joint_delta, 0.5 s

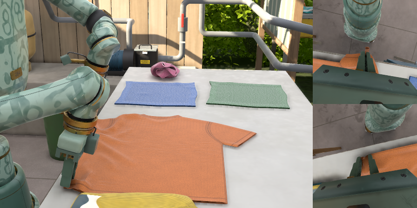R joints 23 24 -25 96 148 156 137, 381 -248 821, -25 -2 -97, -8 100 0, 20. L joints 53 27 -79 107 110 -116 118, 296 80 853, -35 -3 -94, -7 100 -1, 3. Torso joints 374. Base. Camera 712 -1006 1269, -17 93 -33, 98 18 0

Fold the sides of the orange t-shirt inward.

R508517487527497528501520 L500500500499500500499498
